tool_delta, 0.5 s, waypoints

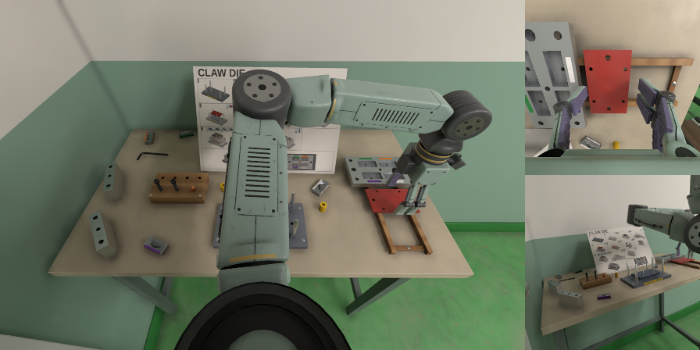R 357 490 355, 0 100 0, -1 0 -100, 81. Base. Head 0 49. Camera 544, 0 76 66, 100 0 0

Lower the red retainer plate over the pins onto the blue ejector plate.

R499500523500501500500 B500500500
